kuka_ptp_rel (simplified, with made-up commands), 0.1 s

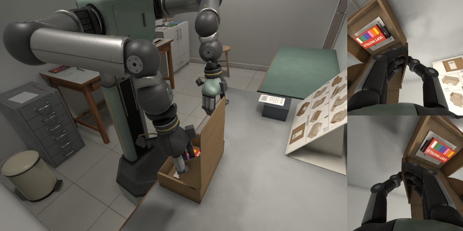R joints 96 48 -102 74 -70 8 -10, 656 -349 968, 18 14 -97, -61 79 0, 0, tips 0 -9 144, 23 4 146, 0 6 146, -23 8 147. L joints 98 -3 -105 68 -71 3 51, 614 -80 968, 20 -7 -98, 36 93 0, 0, tips 0 8 144, 23 -4 146, 0 -7 146, -23 -9 146. Torso joints 768. Base. Camera 874 -616 1388, -55 61 -58, 78 62 -9

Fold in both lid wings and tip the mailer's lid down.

R: PTP_REL {A1 -0.42, A2 0.20, A3 0.72, A4 1.04, A5 -0.36, A6 -1.22, A7 5.05}
L: PTP_REL {A1 0.00, A2 -0.86, A3 -0.20, A4 -0.24, A5 -0.25, A6 -0.61, A7 4.92}
SET_torso({t1 0.9})
